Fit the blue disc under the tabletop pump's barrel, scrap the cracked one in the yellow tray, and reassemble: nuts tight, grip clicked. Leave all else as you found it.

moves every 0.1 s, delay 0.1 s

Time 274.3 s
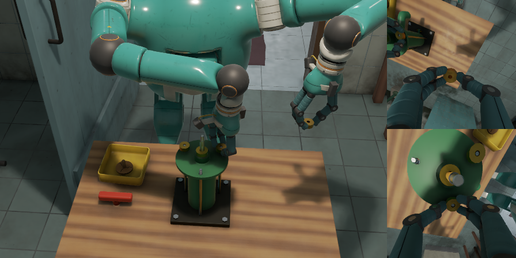C542 R515711466496599515474485595015t500484645i512517646m488517646e448653486 L566685463486599496596515525015t500516645i512484645m488484645e618638525

R497500501500556500500
R499500501501536500500t500515494
hold
R500500501500502500500
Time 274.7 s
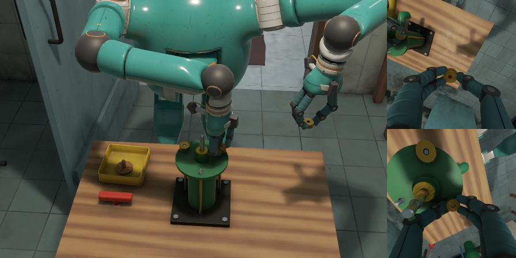C542 R514711466507599514543485589015t500484645i512517646m488517646e441651486 L566685463486599496596515525015t500516645i512484645m488484645e618638525

hold
Ri500488496
Rt500511496i500491497m500491497
Rt500504499i500497499m500497499
R500499501t500499500i500501500m500501500
Rt500498500i500502500m500502500
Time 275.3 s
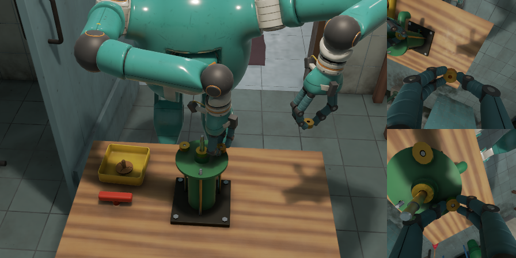C542 R514711467507599513547485587017t500483645i512517646m488517646e440651486 L566685463486599496596515525015t500516645i512484645m488484645e618638525

R500498500500499500500t500497500i500503500m500503500
R500498500500497500500t500497500i500504500m500504500
R500499500500491500500t500495500i500504500m500505500
R501500500500473500500i500503500
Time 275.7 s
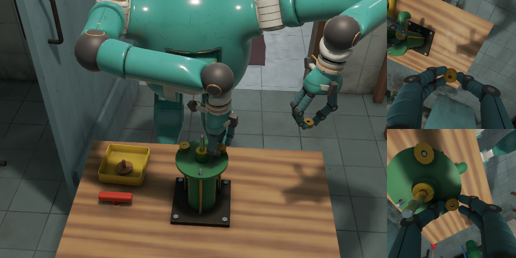C542 R514711467507599514544485588025t500479645i512521646m488521646e441651486 L566685463486599496596514525015t500516645i512484645m488484645e618638525

R502500499501454500500i500502500
R502500499501445500500
R502500501501443500500t500499500
R502499501501443500500
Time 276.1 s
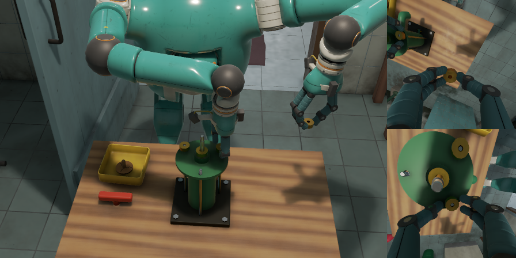C542 R514711466497599516481484597031t500476645i512523646m488524646e447654485 L566685463486599496596514525015t500516645i512484645m488484645e618638525

R503498501501443501500
R502498502501443501500
R502498502502442502500e512495503
R501498502501443503500
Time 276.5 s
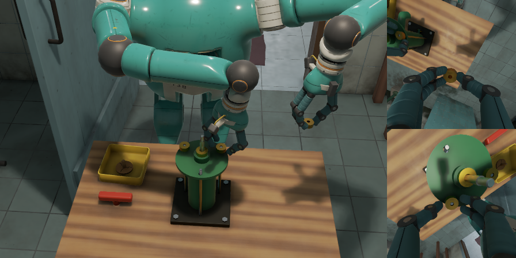C542 R515710467484598509415482550031t500475645i512523646m488524646e454655486 L566685463486599496596514525015t500516645i512484645m488484645e618638525

R501498502500443503500
R500498503500442502500
R499499503500443501500
R498500502501443500500
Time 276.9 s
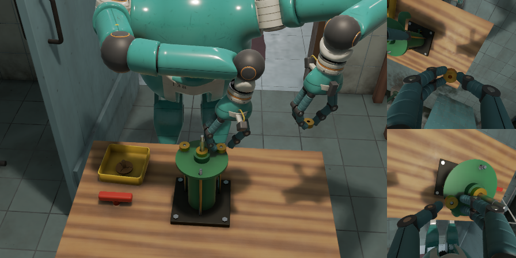C542 R515709467478597495405478480031t500475645i512523646m488524646e455653487 L566685463486599496596515525015t500516645i512484645m488484645e618639525

R498501502502443499500
R498502501502443498500
R497503501503443498500
R497504500504443499500
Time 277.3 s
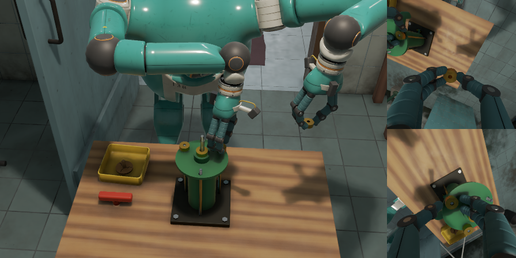C542 R515710468492598482461480410031t500475645i512524646m488524646e447653485 L566685463486599496596515525015t500516645i512484645m488484645e618639525

R498504499504447500500e479508498
R499502499503466500500e489504499
R499500500501487500500 Le500498501
hold
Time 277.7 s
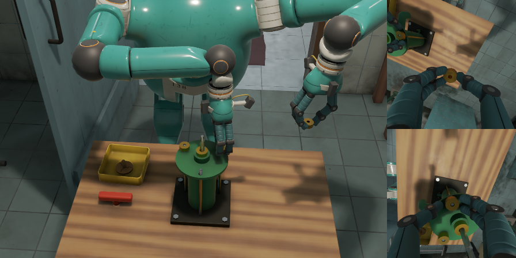C542 R514711468503599485520484403031t500475645i512524646m488524646e439656484 L566685463486599496596514525015t500516645i512484645m488484645e618639525

R500500500500500500500
L500501500500500500500
Rt500504500i500496500m500496500
Rt500510500i500495500m500490500
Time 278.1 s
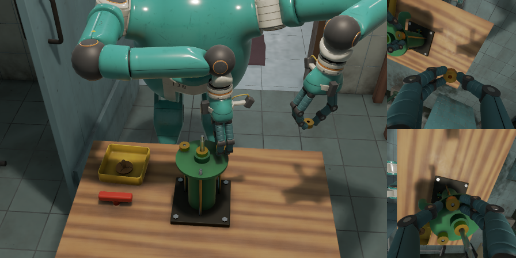C542 R514711468504599485521484403031t500475645i512523646m488524646e438656485 L566685463486599496596515525015t500516645i512484645m488484645e618638525

R500500500t500505500m500496500
R500501500t500505500i500495500m500495500
Rt500507498i500495499m500495499
R500501500500501500500t500523489i500483493m500482493
R500501500500502500500t500534479i500473487m500473487
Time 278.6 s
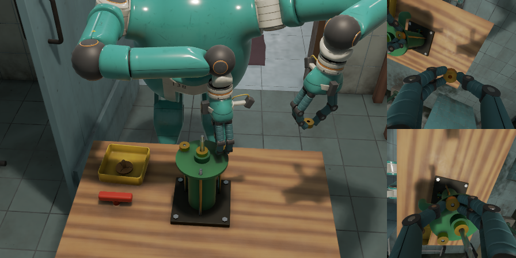C542 R514711468504599485520484403019t500482646i512519647m488517647e438656485 L566685463486599496596515525015t500516645i512484645m488484645e618638525

R500501500500503500500t500534479i500473487m500473486
R500501500500508500500t500532481m500473487
R501501499500527500500
R502501499500546500500
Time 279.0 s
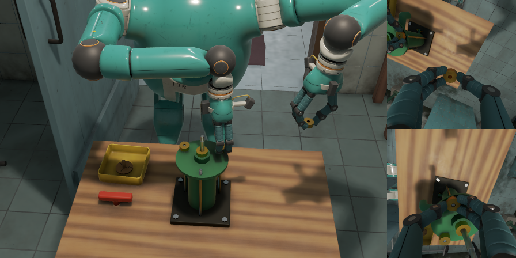C542 R514711468503599485514484402014t500485644i512517646m488516646e439656485 L566685463486599496596515525015t500516645i512484645m488484645e618638525

R502501499500556500500
R502501498500558501500
R501501498500558501500
R501500498500557500500
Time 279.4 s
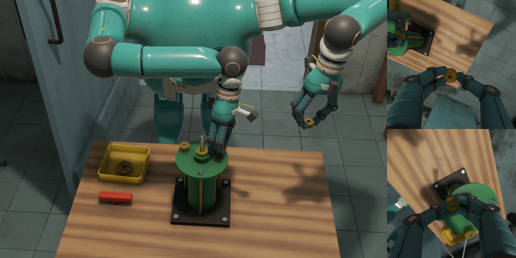C542 R515711468491599488444485418014t500485644i512517646m488516646e446655485 L566685463486599496596515525015t500516645i512484645m488484645e618638525

R500500498499551500500
R500500498499543500500
R499500498500539500500
R499500498500538500500
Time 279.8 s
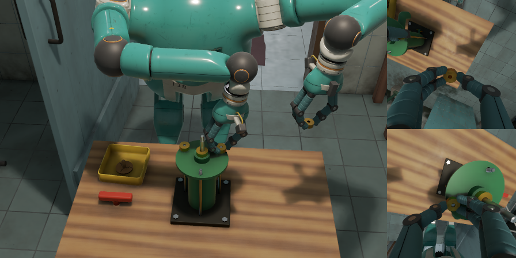C542 R515711468485599496404485478014t500485644i512517646m488516646e452655486 L566685463486599496596515525015t500516645i512484645m488484645e618638525

R499500498500537500500
R498500499500538500500
R498500499500538500500
R498500499500538501500e499497500
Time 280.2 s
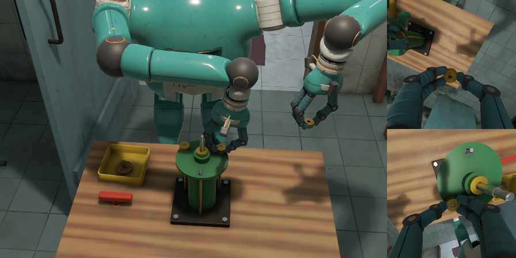C542 R515711467486599505407485533014t500485644i512517646m488515646e452655486 L566685463486599496596515525015t500516645i512484645m488484645e618638525

R498500499500538501500
R498500500500538500500
R497500500500537500500
R497500500500537500500
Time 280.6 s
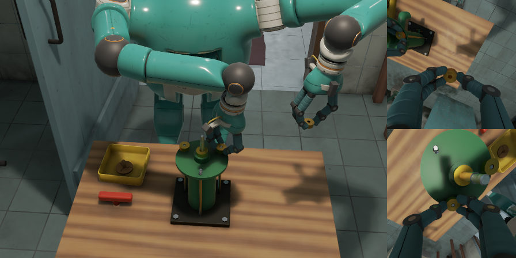C542 R515711467490599512438485577014t500485644i512517646m488515646e451654486 L566685463486599496596515525015t500516645i512484645m488484645e618638525

R497500500500538500500
R497500501500538500500
R498500501501538500500
R498500501501537500500
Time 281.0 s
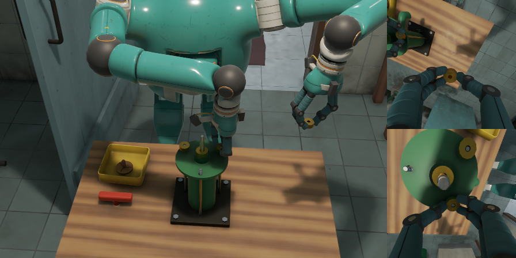C542 R515712466498599515488485598014t500485644i512517646m488516646e447654485 L566685463486599496596515525015t500516645i512484645m488484645e618638525

R498500502500529500500
R499500500500493500500
Rt500531482i500472486m500480489
hold
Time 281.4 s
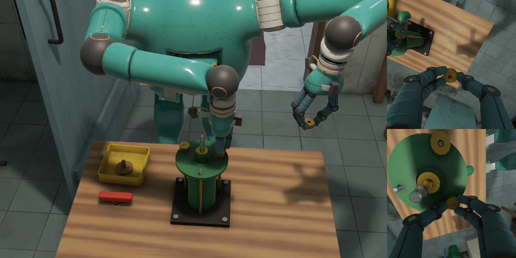C542 R515712466503599515515485598012t500485644i512519646m488511645e444653485 L566685463486599496596515525015t500516645i512484645m488484645e618638525

Ri500470486m500482491
hold
R499500500500500500500t500529483m500483491
hold
hold
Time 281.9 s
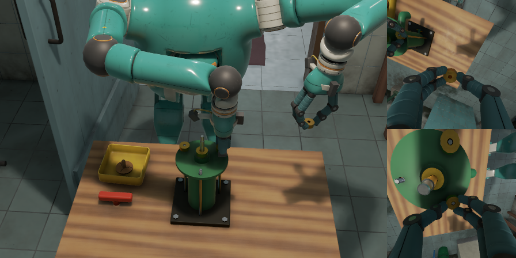C542 R515712466502599515509485598012t500486644i512519646m488510645e445654485 L566685463486599496596515525015t500516645i512484645m488484645e618638525

hold
R500500500500500500500
hold
hold
